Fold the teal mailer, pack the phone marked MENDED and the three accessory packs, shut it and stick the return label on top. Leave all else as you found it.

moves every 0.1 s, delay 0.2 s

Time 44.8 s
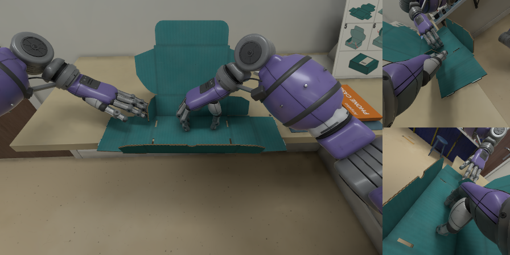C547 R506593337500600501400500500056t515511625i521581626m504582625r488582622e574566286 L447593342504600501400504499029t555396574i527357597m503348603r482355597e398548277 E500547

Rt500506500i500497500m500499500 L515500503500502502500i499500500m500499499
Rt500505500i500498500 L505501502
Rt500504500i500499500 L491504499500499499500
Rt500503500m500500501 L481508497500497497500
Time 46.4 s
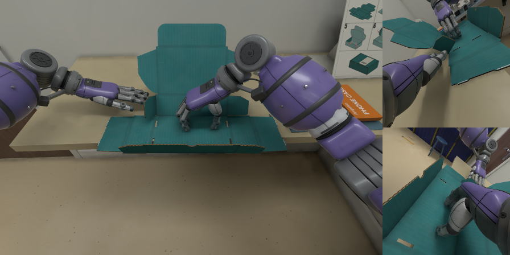C547 R506593337499600501400499500056t515510624i521581625m504581625r488582622e574566286 L445601356521598505405521478030t555396574i526356597m504347602r482355597e404553280 E500547

L518497499500503500500
L511494493
L504490486500501500500i501500500
L501489484
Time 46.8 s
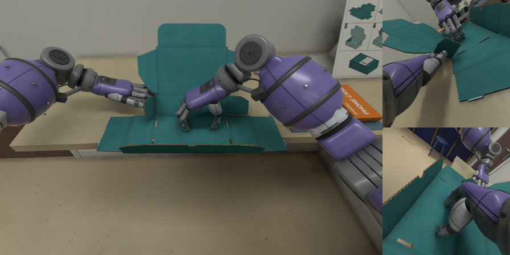C547 R506593337499600501400499500056t515510624i521581625m504581625r488582622e574566286 L454600358522597504404522481029t555396574i526357597m504347602r482355597e409554284 E500547

L500495495
L499504507i502499499
L496507512
L491506508500498500500
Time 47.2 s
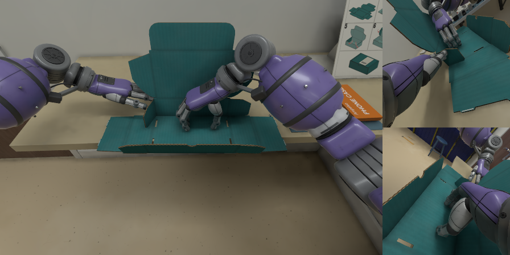C547 R506593337499600501400499500056t515510624i521581625m504581625r488582622e574566286 L455597354522597505404522482029t555396574i526357597m504347602r482355597e405554281 E500547

L482503503500496500500
L473503500500495500500i499500500e487496491
L469502498500495500500
L472501498500495500500
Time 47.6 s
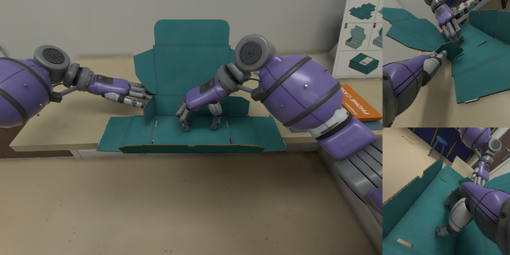C547 R506593337499600501400499500056t515510624i521581625m504581625r488582622e574566286 L450598356522597505405523478030t555396574i527356597m504347602r482355597e404553280 E500547

L482501499
L494501501
hold
hold
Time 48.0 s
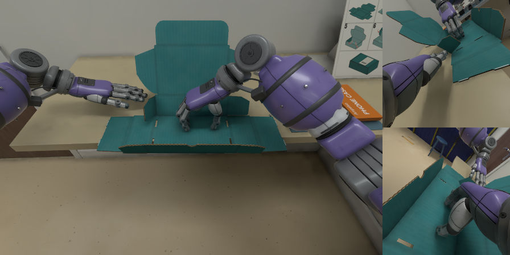C547 R506593337499600501400499500056t515510624i521581625m504581625r488582622e574566286 L441599355522597506406523473030t555396574i526356597m504347602r482355597e401553277 E500547

L500501501
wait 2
Le503509499
Le506515499
Le509518499
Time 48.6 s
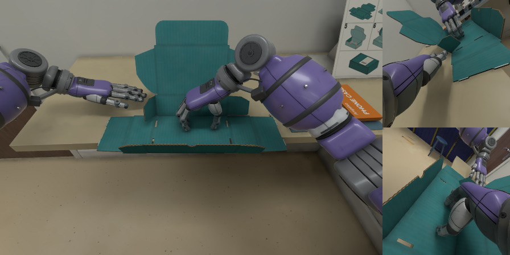C547 R506593337499600501400499500056t515510624i521581625m504581625r488582622e574566286 L440598356522597507406523473030t555396574i526356597m504347602r482355597e401554277 E500547

Le509516499
Le510515500
Le511515501
Le512514501
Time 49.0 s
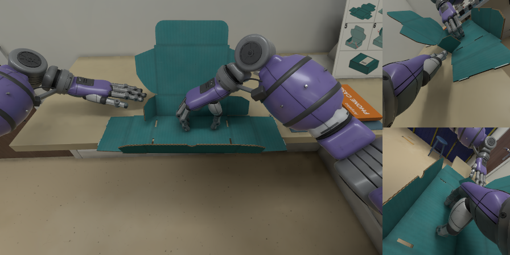C547 R506593337499600501400499500056t515510624i521581625m504581625r488582622e574566286 L440598355522597507406523473030t555396574i526356597m504347602r482355597e404559277 E500547

L500501500e512514501
L494496490499500502500e500511492
L487491476498501504500
L481484464498502506500
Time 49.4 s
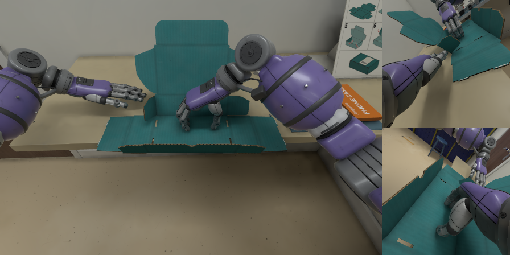C547 R505593337499600501400499500056t515510624i521581625m504582625r488582622e574566286 L440598354521598506406522473030t555396574i526356597m504347602r482355597e408566276 E500547

L482482457498503506500
L488479451498501505500
L497479449498498503500
L504480449498496502500
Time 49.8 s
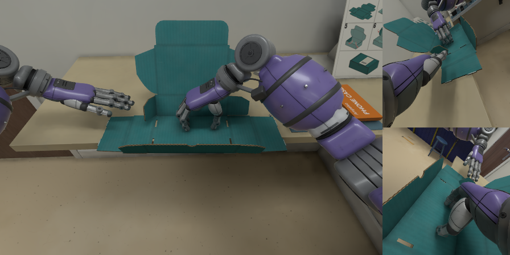C547 R506593337499600501400499500056t515510624i521581625m504581625r488582622e574566286 L433590337513599504404513475030t555396574i526356597m504347602r482355597e396567263 E500547

L507481447499495501500
L510487446499495500500
L513494445498494500500
L515500448498494500500
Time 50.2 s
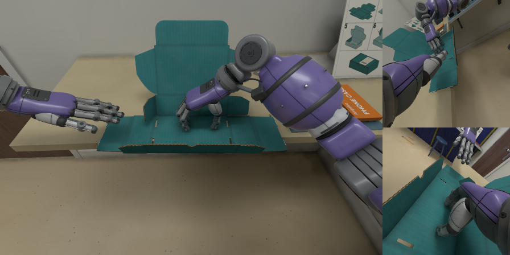C547 R506593337499600501400499500056t515510624i521581625m504581625r488582622e574566286 L434583318510599505405511469030t555396574i526356597m504347602r482355597e387565249 E500547

L515504452499495499500e493499455
L512516465499496499500
L508530479498497500500
L505535492
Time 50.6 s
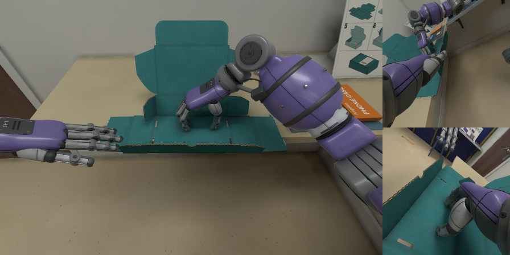C547 R506593337499600501400499500056t515510624i521581625m504581625r488582622e574566286 L440585296509599505409510461030t555396574i526356597m504347602r482355597e380563225 E500547

L503533498499500501500
L502523504
L500511511
L500500523
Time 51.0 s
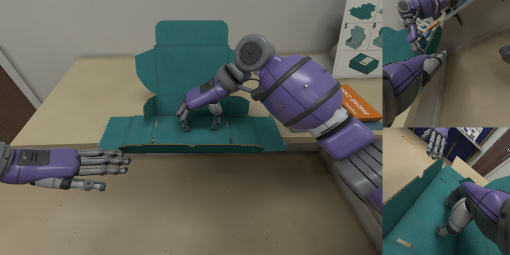C547 R506593337499600501400499500056t515510624i521581625m504581625r488582622e574566286 L442597293508600504409509460030t555396574i526356597m504347602r482355597e383568221 E500547

L501494534499500501500
L509491540499502502500
L517492540499504502500
L523493538499509503500
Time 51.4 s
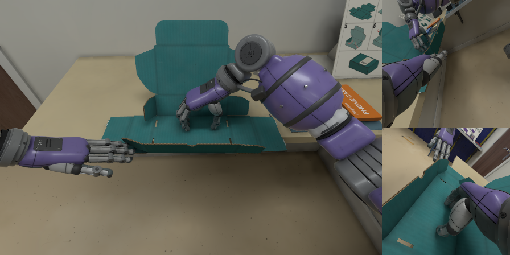C547 R506593337499600501400499500056t515510624i521581625m504581625r488582622e574566286 L442596303507600503409507460030t555396574i526356597m504347602r483355598e383568229 E500547

L523494533499514504500
L523495524500514504500m499498497
L524497515500512503500m500499499
L516498508500508502500i502499498
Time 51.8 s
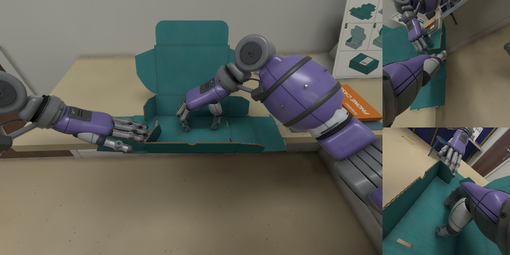C547 R506593337499600501400499500056t515510624i521581625m504581625r488582622e574566286 L452593318502600500403502476029t555396574i525357598m504347602r482355597e394571256 E500547

L506500503500503501500i502499498
L493504498501497499500
L483507494501492498500
L478510489501488497500i501500501
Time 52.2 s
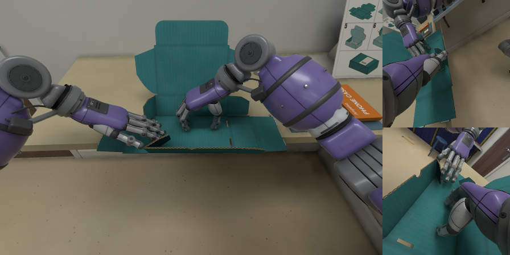C547 R505593337499600501400499500056t515510624i521581625m504581625r488582622e574566286 L455593319500600500402500482030t555396574i527356596m504346602r482355597e397572259 E500547

L479512484501487496500
L482512481501488496500i501501501
L484510480501490497500i501500500e485496462
L488507475501497496500i499500500
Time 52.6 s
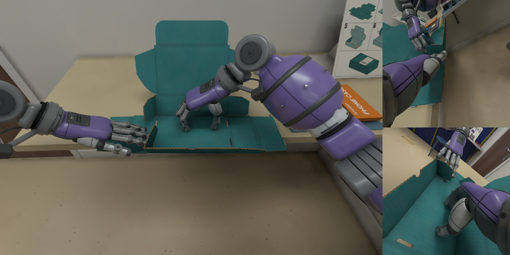C547 R506593337499600501400499500056t515510624i521581625m504581625r488582622e574566286 L447597313505600502407506465030t555396574i527356597m504346602r482355597e389571244 E500547

L491505469501506495500
L493504467501511495500
L495503469501510495500
L502502477501508496500
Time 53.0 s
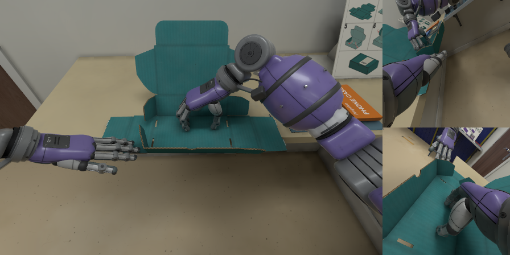C547 R506593337499600501400499500056t515510624i521581625m504581625r488582622e574566286 L443599301512599504406513469030t555396574i527356596m504346602r482355597e383568229 E500547

L510502487500505497500
L522501495
L531499500
L534498502
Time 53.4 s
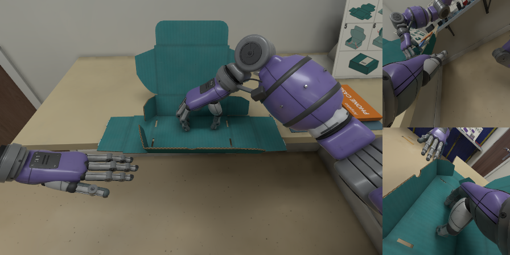C547 R506593337499600501400499500056t515510624i521581625m504581625r488582622e574566286 L445600294517598504404517476030t555396574i527356596m504346602r482355597e383568224 E500547

L529498503
L518496507
L509493513
L503490520
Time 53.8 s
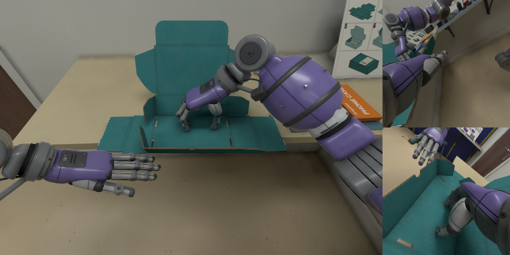C547 R506593337499600501400499500056t515510624i521581625m504581625r488582622e574566286 L458599295516599504404517476030t555396574i527356596m504346602r482355597e386572232 E500547

L501488521
L500494510
L499502494r499499499
L495507486
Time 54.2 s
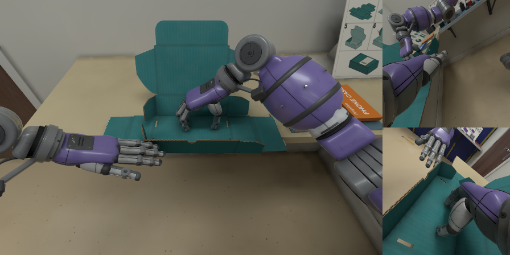C547 R506593337499600501400499500056t515510624i521581625m504581625r488582622e574566286 L459595301516599504404517476030t555396574i527356596m504346602r483356598e388573238 E500547

L490506488
L480505493
L470505496
L464505497
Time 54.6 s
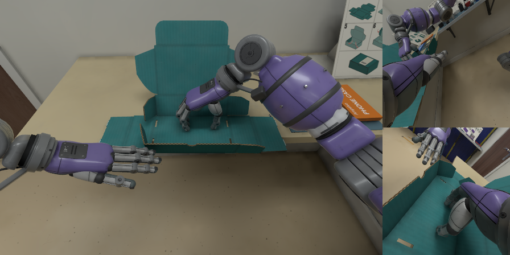C547 R506593337499600501400499500056t515510624i521581625m504581625r488582622e574566286 L455597296517598504404517476030t555396574i527356596m504346602r482355597e385570232 E500547

L466504498500500500500
L470505499500495499500
L475507501501489498500
L480508501501485497500
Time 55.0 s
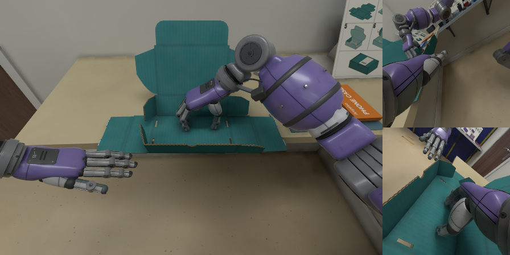C547 R506593337499600501400499500056t515510624i521581625m504581625r488582622e574566286 L443598295517598505405518475030t555396574i527356596m504346602r482355597e382566225 E500547

L481509502502483496500
L484514501503484494500
L486520499504485493500
L489526497505487491500
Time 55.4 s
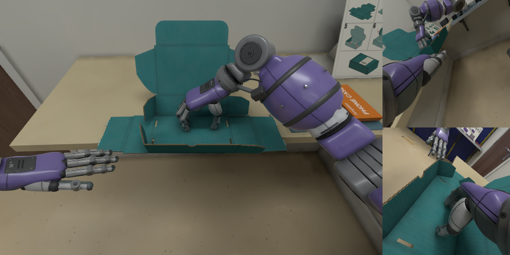C547 R506593337499600501400499500056t515510624i521581625m504581625r488582622e574566286 L434601296521597511413524457030t555396574i526356596m504346602r482355597e384568214 E500547

L493528497506489491500
L496521498504492494500
hold
hold
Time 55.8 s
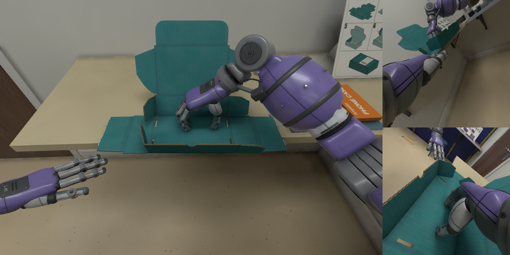C547 R506593337499600501400499500056t515510624i521581625m504581625r488582622e574566286 L431612295531592524427539444030t555396574i526356596m504346602r482355597e395579200 E500547

L501501501500500500500
hold
hold
L502505508
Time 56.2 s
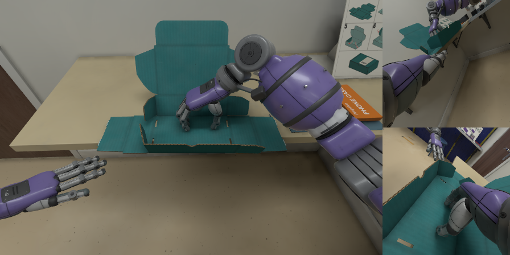C547 R506593337499600501400499500056t515510624i521581625m504581625r488582622e574566286 L431612295531592524427539443030t555396574i526356596m504346602r482355597e395579199 E500547

L504510518
L505509524
L506503522
L504493515500501500500
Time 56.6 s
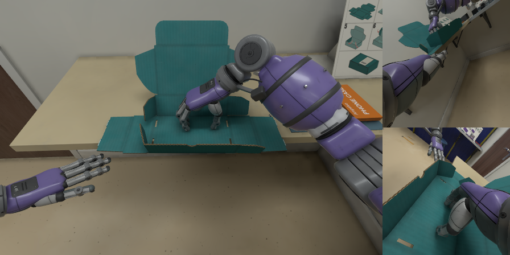C547 R506593337499600501400499500056t515510624i521581625m504581625r488582622e574566286 L432615299531592524427539443030t555396574i526356596m504346602r482355597e395581202 E500547

L502485509
L499477506499504501500
L496471508498508503500
L496466513498513504500m500499499
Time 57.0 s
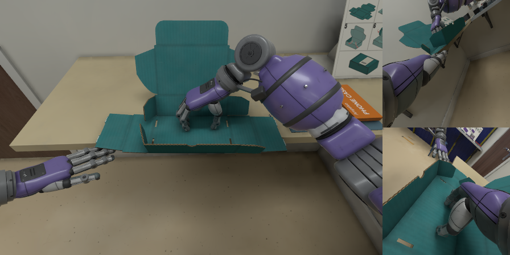C547 R506593337499600501400499500056t515510624i521581625m504581625r488582622e574566286 L433611304531592523427539444030t555396574i526356596m504347602r482355598e393581209 E500547

L498463516497515505500
L503460519496517506500
L507461521497516507500m499500499
L513465524498515506500m499498497
